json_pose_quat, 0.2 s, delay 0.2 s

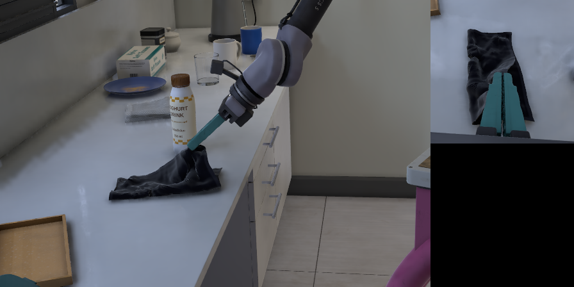R 845 39 911, 65 35 -67, 47 -88 0, 2. Camera -44 1128 1394, 57 -75 -33, -81 -59 -6
{"arm": {"position": [0.845, 0.039, 0.911], "rotation": [0.100, -0.887, -0.222, -0.392], "gripper": 0.002}}

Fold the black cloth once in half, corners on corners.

{"arm": {"position": [0.846, 0.041, 0.914], "rotation": [0.101, -0.887, -0.222, -0.393], "gripper": 0.000}}
